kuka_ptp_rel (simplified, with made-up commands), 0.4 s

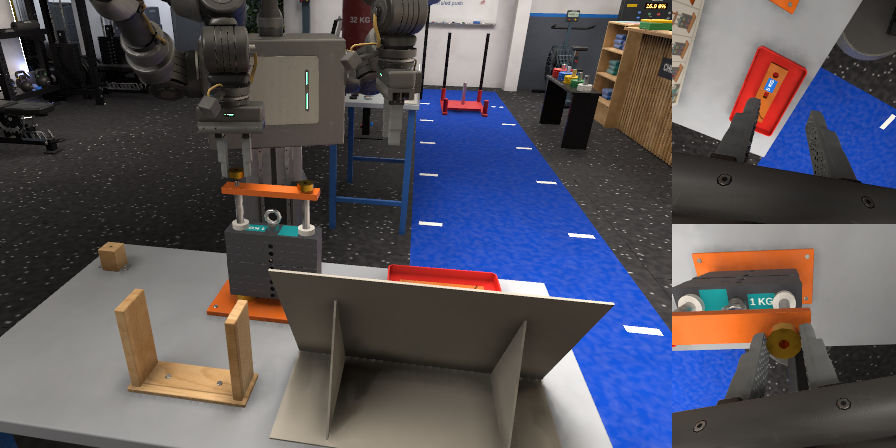R joints 130 13 -118 103 -64 35 -172, 498 -111 294, 0 0 -100, -17 -98 0, 29. L joints 140 15 -128 97 -63 44 -111, 523 175 353, 0 0 -100, -99 11 0, 43. Torso joints 774. Base. Camera 1349 -107 591, -88 19 -44, 21 98 1

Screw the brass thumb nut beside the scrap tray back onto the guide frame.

R: PTP_REL {A1 -0.02, A2 -0.01, A3 -0.03, A4 0.02, A5 0.00, A6 -0.05, A7 0.00}
R: GRIP(24.3)
L: PTP_REL {A1 0.01, A2 -0.10, A3 -0.09, A4 -0.29, A5 -0.01, A6 0.15, A7 -0.19}
